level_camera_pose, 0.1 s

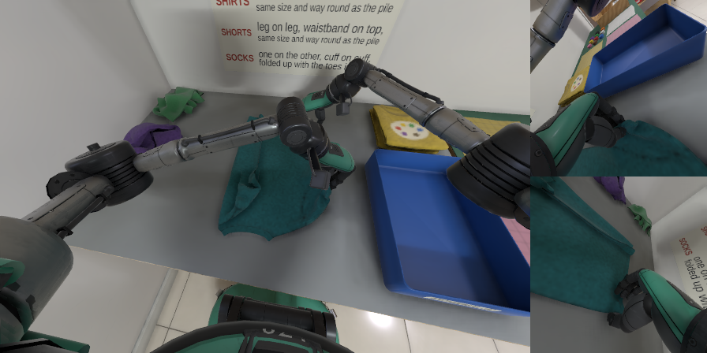R 138 412 503, 7 99 14, -93 1 36, 37, tips 15 20 125, 21 72 125, 4 73 126, -12 74 121, -28 76 109. L 145 379 237, 0 100 0, -99 0 -14, 0, tips 13 -38 124, 22 -50 126, 3 -50 125, -12 -47 122, -27 -49 109. Base. Head 9 43. Camera 429, -3 82 57, 100 3 0
R534603376507599514407501536037t500500500i500500500m500500500r500500500l500500500 L536595309500600500401500486000t500500500i500500500m500500500r500500500l500500500 B500500500 E500500

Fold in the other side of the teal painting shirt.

R535604375507599513407502536027t500506500i500496500m500494500r500496500l500496500 Lt506467484i497518492m502510495r500499500 E499500
